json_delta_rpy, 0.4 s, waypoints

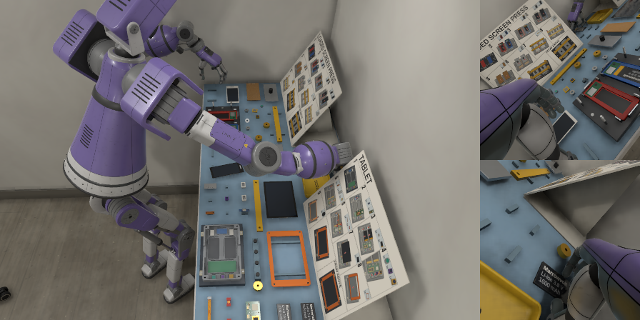R 542 -480 -3, 18 -13 -98, 70 72 3, 23, tips 17 21 106, 17 73 107, 6 43 75, -10 40 66. L 481 130 121, 0 1 -100, -50 86 1, 64, tips 15 -7 125, 24 -86 125, 7 -86 125, -10 -40 66. Base. Camera -406 -934 1112, 48 48 -74, 71 -70 0

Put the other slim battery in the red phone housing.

{"right": {"position": {"x": 0.6, "y": -0.7, "z": -1.1}, "rotation": {"roll": -0.1, "pitch": 0.0, "yaw": 0.0}, "grip": 0.04, "thumb": {"thumb_x": 0.0, "thumb_y": 5.2, "thumb_z": -0.9}, "index": {"index_x": 0.2, "index_y": -4.8, "index_z": -0.9}, "middle": {"middle_x": 0.0, "middle_y": 0.0, "middle_z": -1.0}, "ring": {"ring_x": 0.0, "ring_y": 0.0, "ring_z": -1.0}}, "left": {"position": {"x": -0.2, "y": 0.0, "z": 0.1}, "thumb": {"thumb_x": -0.2, "thumb_y": -0.1, "thumb_z": 0.0}, "index": {"index_x": 0.0, "index_y": 0.5, "index_z": 0.0}, "middle": {"middle_x": 0.0, "middle_y": 0.2, "middle_z": 0.0}, "ring": {"ring_x": 0.0, "ring_y": -0.7, "ring_z": -0.3}}, "base": {"forward": 0.1, "left": 0.2, "turn_left": 0.0}}
